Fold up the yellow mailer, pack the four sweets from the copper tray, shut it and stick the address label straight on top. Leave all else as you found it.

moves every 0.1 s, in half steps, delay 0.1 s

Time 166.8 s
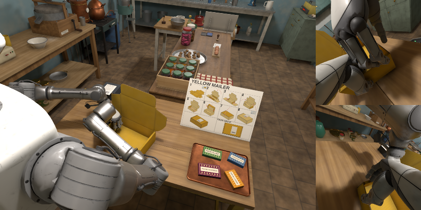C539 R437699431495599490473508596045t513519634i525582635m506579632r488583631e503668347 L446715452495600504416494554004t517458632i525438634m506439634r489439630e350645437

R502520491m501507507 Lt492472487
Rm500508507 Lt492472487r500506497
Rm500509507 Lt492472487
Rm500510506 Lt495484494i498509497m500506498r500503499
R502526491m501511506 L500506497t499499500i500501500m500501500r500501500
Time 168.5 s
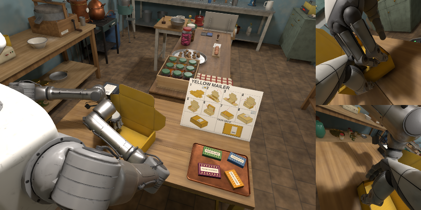C539 R437696431495599489473509596058t513517634i525585635m507597639r488586631e504666349 L445716452494600503416493553021t516465635i525429637m507428637r489426634e350645436

R598458441501512499500t498489500i500510500m500496498r500510500e570496445 L500454494t496529496i500475496r500475497
R612476435501514499500t499493500m500490499 L500414492i500488497m500490498r500487497
R615486435500514497500m500493499 L490394491501496499500r500495499
R615488437500514497500 L480392489500490494500
R615488437500514497500 L464414492495478485500
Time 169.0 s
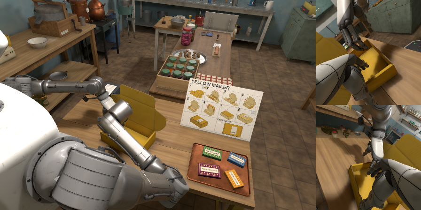C539 R463686417494599491484508598080t511504634i525599635m506600636r488599631e522666333 L445699452495600504415494552104t509510633i525388635m507387635r489387631e345638439

R613488436501512496500m500499500 L450444498493462475500
R615488435503512497500 L442468501495454470500
R615488435503514497500 L442478504493454469500
R618494446500514497500 L444482505493454469500
R623500464500516497500 L444484505494452468500
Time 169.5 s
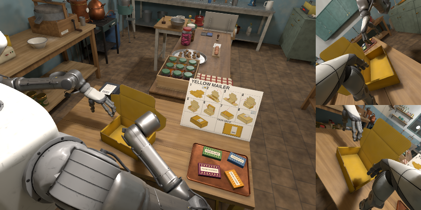C539 R494683400495600494497506600079t511503634i525599635m506599635r488600631e539661305 L433684451517599501404516521104t509510633i525388635m507387635r489387631e319634428

R625506488503516497500 L444486505494452468500
R624514511501514496500 L445486504496454469500
R621518525501514496500 L461490504498466479500
R622518531503514497500 L482498502
R624520533504514496500
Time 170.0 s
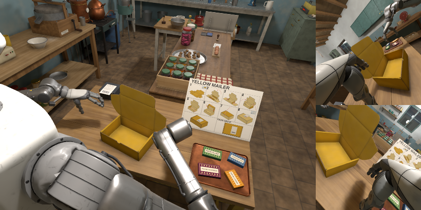C539 R528686399496600495511505599079t511503634i525599635m506599635r488600631e547651292 L420679453541591509411542482104t509510633i525388635m507387635r489387631e300641404

R623522535504514496500 L501502499500500500500
R620520535504514496500
R619518533504514496500
R619518533504514496500
R617522532504514496500
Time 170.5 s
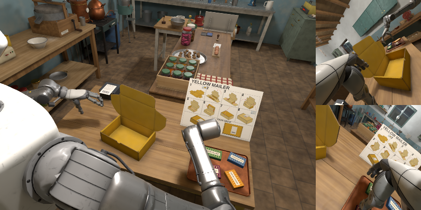C539 R562692409498600498524502597079t511503634i525599635m506599635r488600631e551646297 L420679453541591509411542480104t509510633i525388635m507387635r489387631e300642403

R593548526503512497500
R560582517501508496500
R527572509
R506530503
hold
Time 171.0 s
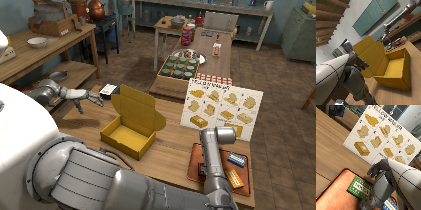C539 R584706415499600499532501595079t511503634i525599635m506599635r488600631e549648308 L420680453541591509411542480104t509510633i525388635m507387635r489387631e300642403

hold
hold
hold
hold
R497500500
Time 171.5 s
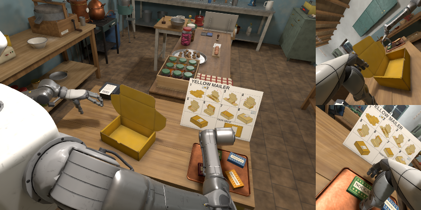C539 R584707415500600500532500595079t511503634i525599635m506599635r488600631e549649308 L420679453541591509411542480104t509510633i525388635m507387635r489387631e300642403

hold
hold
R500496500 L522500488500512508500t500497501i500501500m500501500r500501500
L546502477499526521500t501494501i500504501m500504500r500504500
R503498500 L565502470500536530500i500505501m500505500r500505500
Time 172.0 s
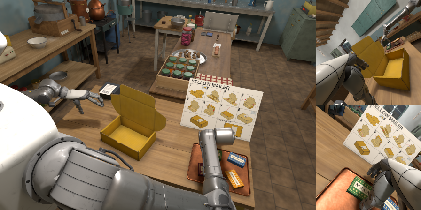C539 R584707415500600500532500595079t511503634i525599635m506599635r488600631e549649308 L422680452539592508410540484104t509510633i525388635m507387635r489387631e301641406

L575502463500544535500i500504500m500505500r500504500e592486604
L579502459500548538500t500492501i499505501m500502500r500503500
L580502457500548538500t500500499i500499500m500501500r500501500
L582502456500546535500t500497500i500501500m500502500r500501500
L587504453500544535500t499504499i500499499m500501500
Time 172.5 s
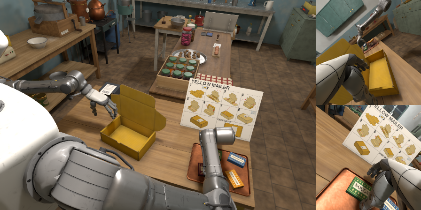C539 R584707415500600500532500595079t511503634i525599635m506599635r488600631e549648308 L439682443512599499402512518091t510501635i525395636m507393635r489393631e327637432

L597508448500538530500t500502500
L608514445499528521500
L610518443500514511500t500501500
L603522445
L583530454
